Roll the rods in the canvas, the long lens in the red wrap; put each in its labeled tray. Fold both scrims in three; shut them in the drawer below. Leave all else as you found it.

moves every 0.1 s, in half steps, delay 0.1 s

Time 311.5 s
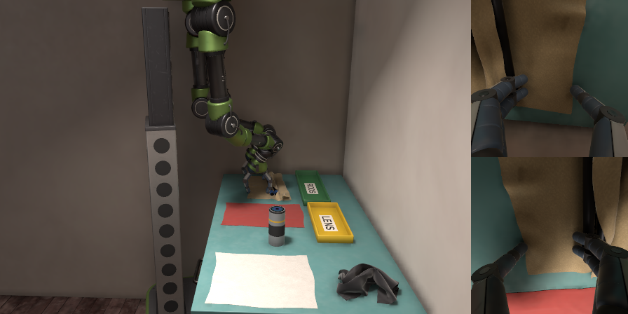C517 R527669683504600500600496494070t500456645i512543647m488544646e488579624 L526669729504600500400504506066t500542646i512458647m488458647e462579726

R498498499t500501500 L498500499t500501500
R494490498 L494492500t500501500m500499500
R493476495500500496500 L494476500500500496500m500499499
R496456490499502491500t500499500 L496458500499500491500m500500499
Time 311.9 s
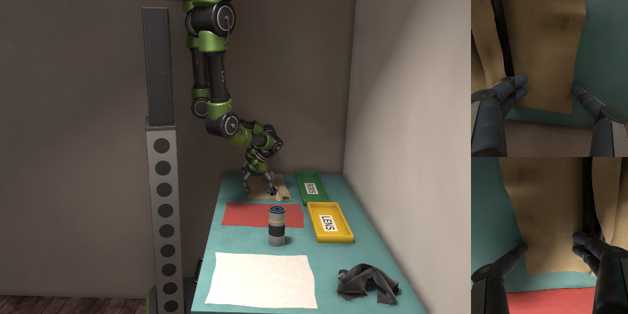C517 R526668683505600500600495494070t500457645i512544647m488544646e487579623 L525668729504600500400504506067t500542646i512458647m488457647e460579726

R501448481500502485500t500498500 L504448502500500489500
R506452470499502482500 L512452503501502487500
R515462463499500482500 L524462504500502489500
R527472457498500484500 L539472505500500489500
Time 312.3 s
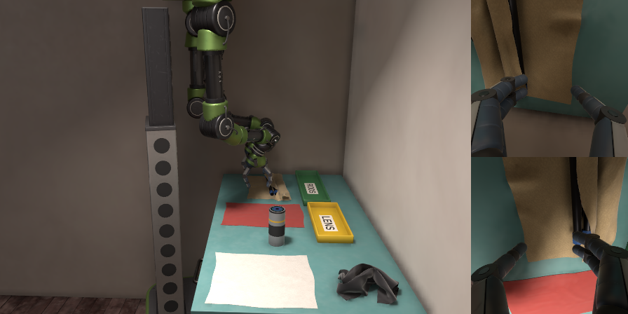C517 R528660679514599499599486493071t500455645i512544647m488544646e481579617 L527660730511599500401511506067t500543646i512458647m488458646e456579725

R536480455498500484500 L553478507499500491500
R542486451498500484500 L560484506499500493500
R545490449499500487500 L563490505499500493500
R545494454499500487500 L559496503
